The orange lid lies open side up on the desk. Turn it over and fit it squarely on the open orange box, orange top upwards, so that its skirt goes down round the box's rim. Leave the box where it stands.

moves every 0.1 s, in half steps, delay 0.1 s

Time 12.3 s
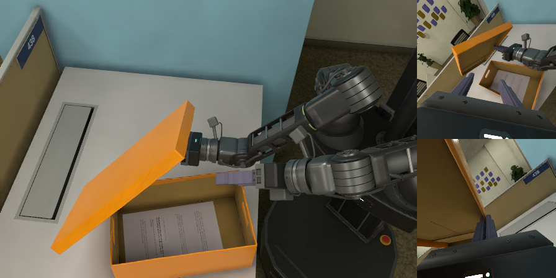C553 R461736422400497505504536593003e591679421 L514696371427560534569565533066e643661374

R503496492530484503500 L487500510494522507497
R504498494530484503500 L489502510494522507500e469514495
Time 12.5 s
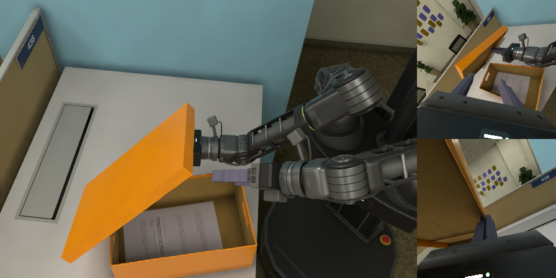C553 R462736421400496499498525597003e591679421 L512697372429559538569567526066e640662373

R503500496527486505500 L490502511497520508500
R502500499522488505500 L491502513497520508500
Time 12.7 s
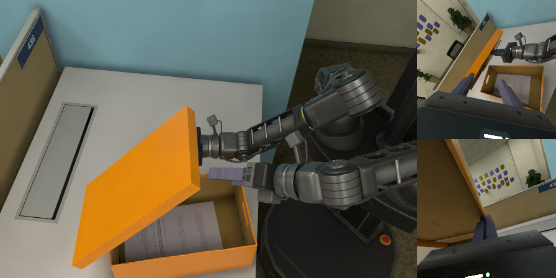C553 R462736420400496492491513599003e590680420 L511697373431558543569569519063e637664372

R501500497517492503500 L490504511496516506500
R502498499510494502500 L491506509497510504500
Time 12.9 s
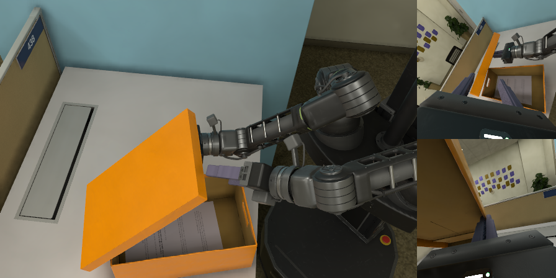C553 R462736420401495487487504599003e590681420 L509697374432556548569571513063e634665371

R503498501504496500500 L494502507
hold
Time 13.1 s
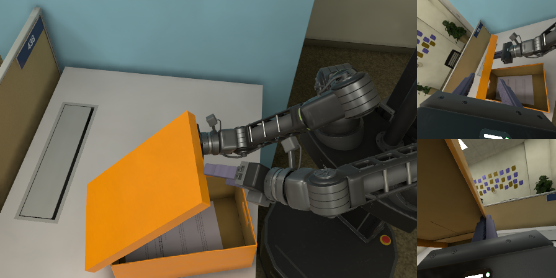C553 R462736420401495485485500599003e589680420 L508698375433556549568572510063e633666371

hold
hold
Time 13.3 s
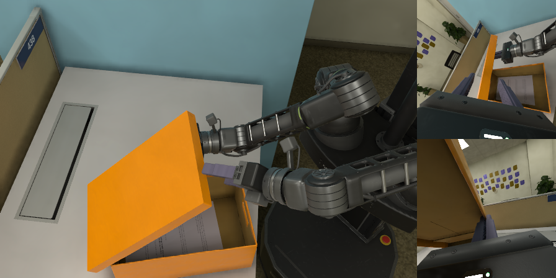C553 R462736420401496485485500599003e589680420 L508698375433556549568572510063e633666371

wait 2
L504498503
hold
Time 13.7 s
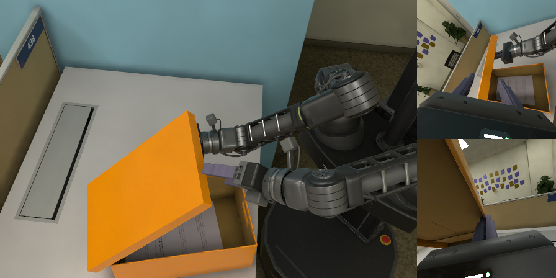C553 R462736420401496485485500599003e589680420 L508698375433556549568572510063e633666371

L504498503
hold
hold
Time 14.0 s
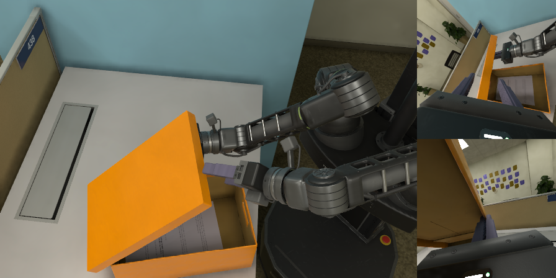C553 R462736420401496485485500599003e589680420 L508698375433556549568572510063e633666371

R506504504 L497514512
R512510503 L492532521500500500493
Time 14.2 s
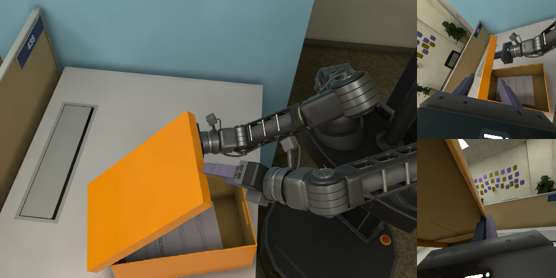C553 R462737420401496485485500599003e589681420 L508699376433556549568572510063e633666371

R517514503 L491540524
R520516504 L493542523500500500485
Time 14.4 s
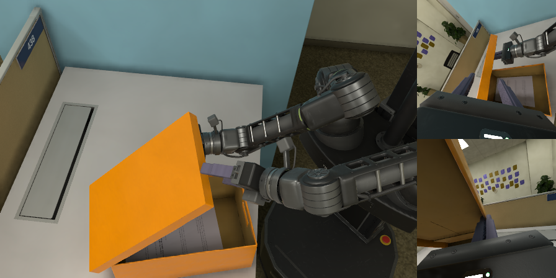C553 R464738420401496485485500599003e590681419 L507704378433556549568572511063e633666371

R520518506498502501500 L496540524
R518516505 L499534521500500500486
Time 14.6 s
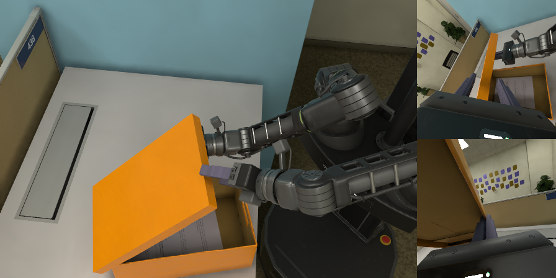C553 R466741420401496485485500599003e590682418 L506709381433556549568572510048e633666371

R515510504 L501522513
R510506502 L503512507
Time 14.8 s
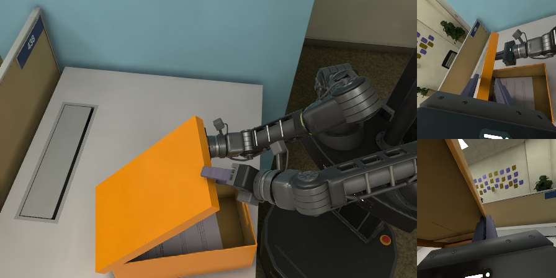C553 R467742421401496486485500599003e591683417 L506712382433556549568572510042e633666371

R504502500 L502504504
hold
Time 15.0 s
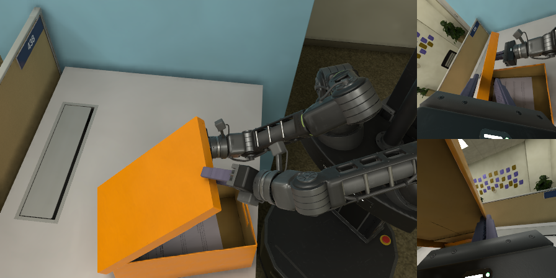C553 R468743421401496485485500599003e591683417 L506712383433556549568572510042e633666371

hold
L503498501500500500460
L503498501500500500460
L503498501500500500460
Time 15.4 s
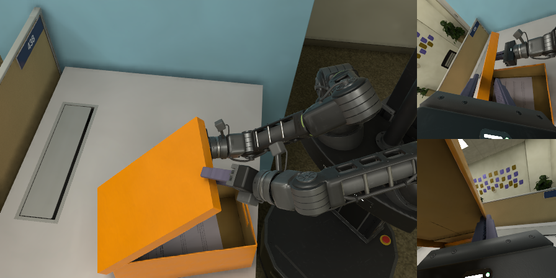C553 R468743421401496485485500599003e591683417 L506712383433556549568572510042e633666371

hold
L503500501498500501466
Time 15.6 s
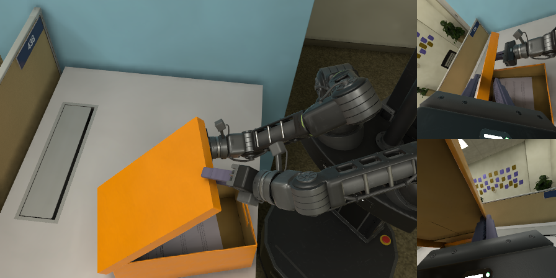C553 R468743421401496485485500599003e591683417 L506712383434556549569572511030e633666371

hold
R503496501498500501500
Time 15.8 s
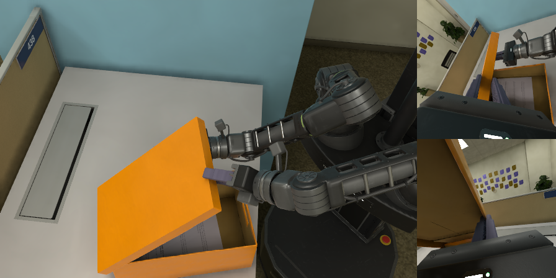C553 R468743421401495485485500599003e591684417 L506712383433556549568572510028e633666371

hold
hold
hold
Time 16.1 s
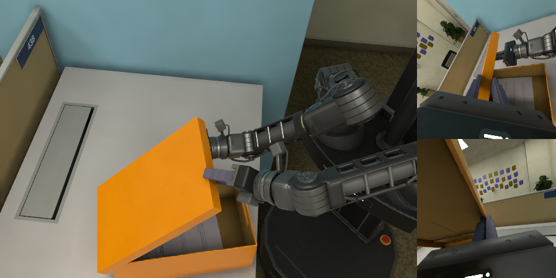C553 R468743421401495486486500599003e591684417 L506712383433556549568572510028e633666371

hold
R503498501500500500519
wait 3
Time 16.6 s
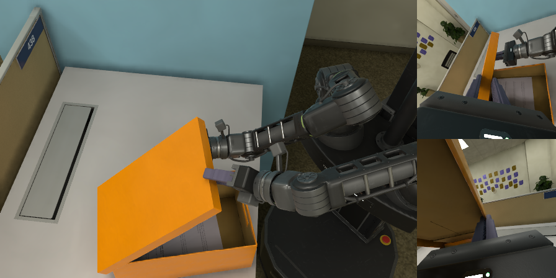C553 R468743421401495486486500599009e591683417 L506713382434556549569572510028e633666372

L502496504501500502500
hold
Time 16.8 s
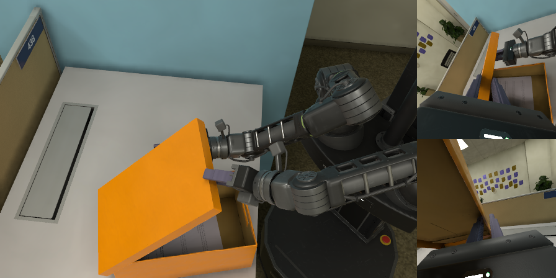C553 R468743421401495486486500599022e591683417 L506713383434557549569572510028e633666372

R510502502500500500512
R527510505
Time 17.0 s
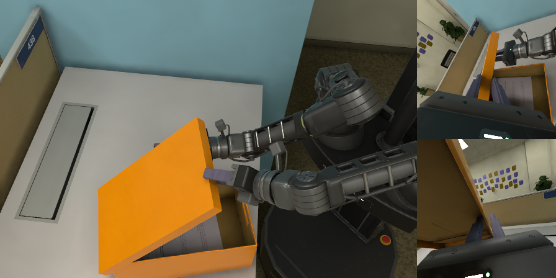C553 R468743421401495486486500599026e591683417 L506713383434557549569572510028e633666372

R542518509498500501513
R552524513e521512488
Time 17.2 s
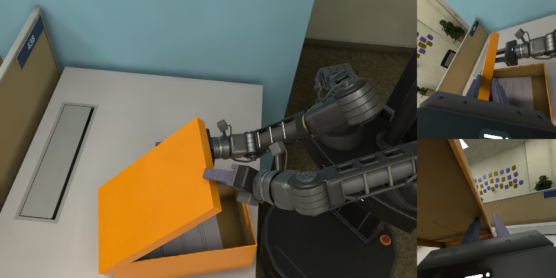C553 R472744421401495486486500599038e593684416 L506713383434557549569572510028e633666372

R543522522491502500500e515512489
R521512530480508500500e494506496
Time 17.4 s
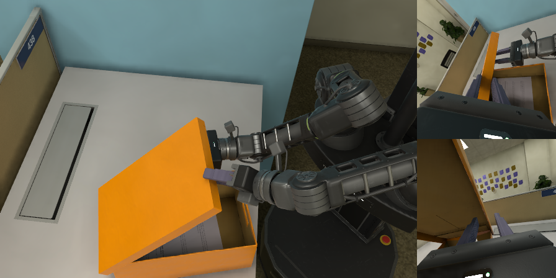C553 R477747423401495486486502599044e595685415 L506713383434557549569572510028e633666372

R498506543472512502500e475502503
R483504552468512502500e459502506
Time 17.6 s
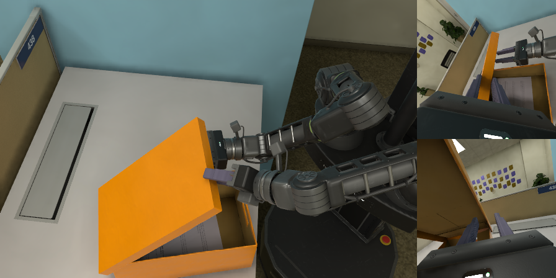C553 R478748426401493490489511599044e592685416 L506712383434556549569572510028e633666372

R469500565470512501500e448500511 L508504503500500504500
R459496577470512501500e440500517 L525516506499500512500
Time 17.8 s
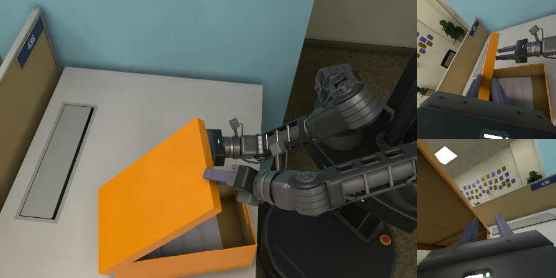C553 R476749433400492495493523597044e587685417 L506713383433556549569572510028e634666371

R452494580472512502500 L544534508498500519500
R447494580474510501500 L558550510496500524500
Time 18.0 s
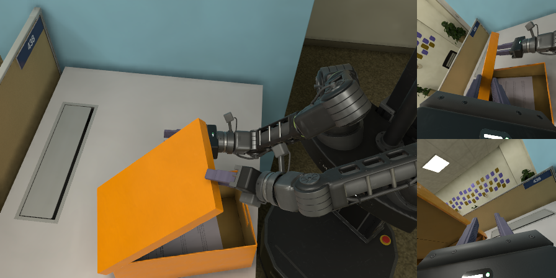C553 R470749441400491501498534594044e580685419 L509716383430552548564576510028e640664370

R444494579476508500500 L564564510497502526500
R443492580480508500500 L562572510497502526500
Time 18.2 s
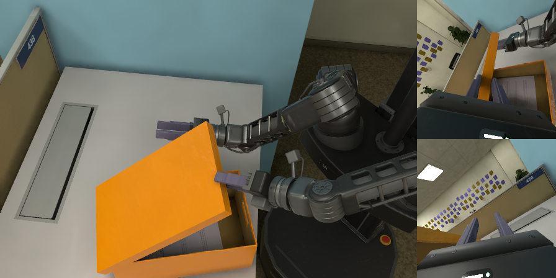C553 R464748450401491505501543590044e572685423 L516722384424545547555583509028e647663367

R442492578482508500500e445502533 L558576510494502525500
R441492576482508500500e447504534 L553578510494502525500
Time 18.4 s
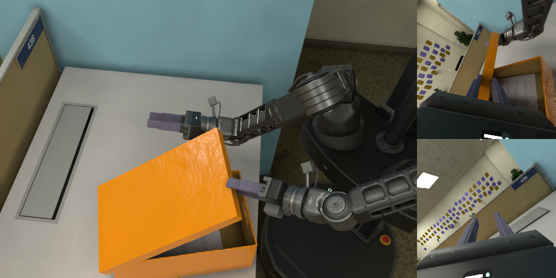C553 R458747459401491509504549587044e566685427 L522730385420538547547588508028e651663364

R448490569485506501500e454504535 L547580511497502526500
R460494552489504501500 L542582509497502526500
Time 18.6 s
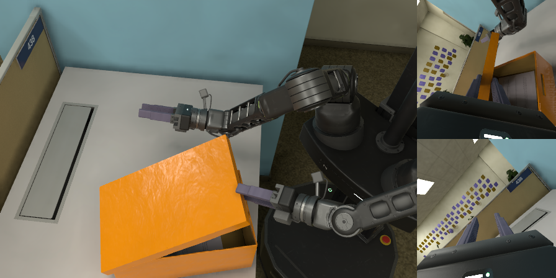C553 R451746467401491513506555583044e561686431 L528739386417530546537593506028e650666359

R477494531494502501500 L538584506494502525500
R493496512 L533586504494502525500
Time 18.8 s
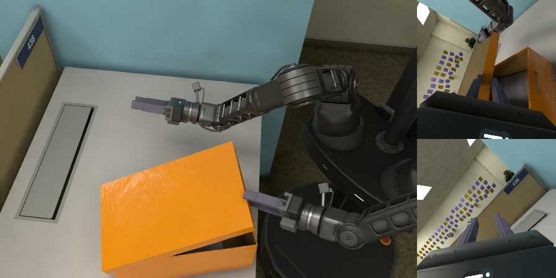C553 R447746472401492514507558581044e558686433 L532748387414522546527596505028e645671354

R502498504 L527578505495500522500e445564453
L520560504496500515500
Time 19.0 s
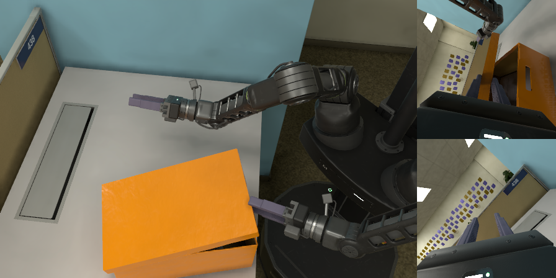C553 R446746473401492514507558581044e558686433 L535758387412514546517598503028e639679348

L512538503497502508500
hold
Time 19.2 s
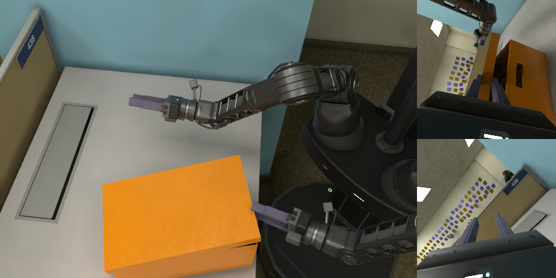C553 R446746473401492514507558581044e558686433 L537764387411509545512599502028e636684345

L503502501499500498500
hold
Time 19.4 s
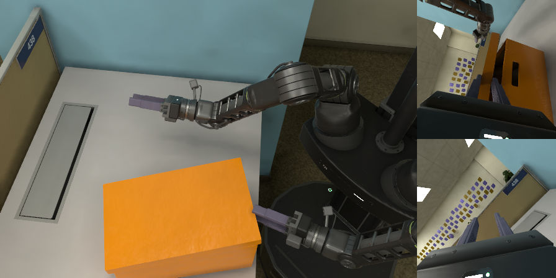C553 R446746473401492514507558581044e558686433 L537765387411508546511599502028e636684345

hold
L508512503498502501500
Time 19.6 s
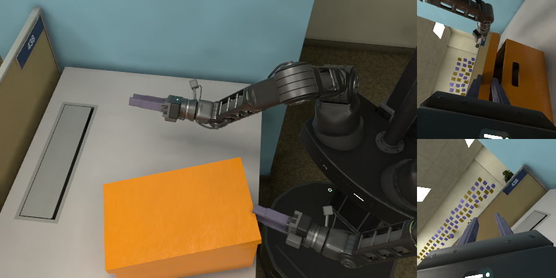C553 R446746473401492514507558581044e558686433 L537765387411508545511599502028e636684345

L513526505496504506500
L513534505497502508500
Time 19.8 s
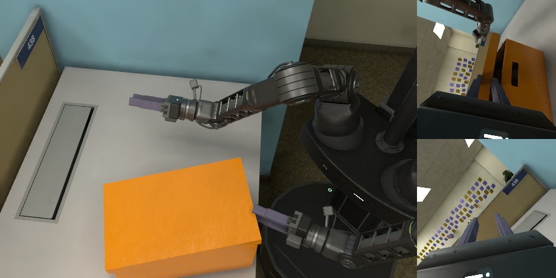C553 R446746473401492514507558581044e558686433 L538767388411507546508600502028e634688343

L508536503497500508500
L505536502497500508500
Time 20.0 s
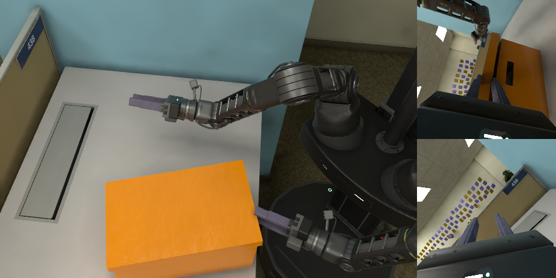C553 R446746473401492514507558581044e558686433 L539771388411504546505600501028e632693341

L503534501497502508500
L502526499
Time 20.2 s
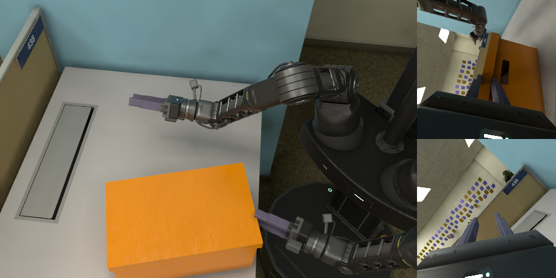C553 R446746473401492514507558581044e558686433 L539775388411500546501600500028e629699339

L500516500498500501500
L501508502
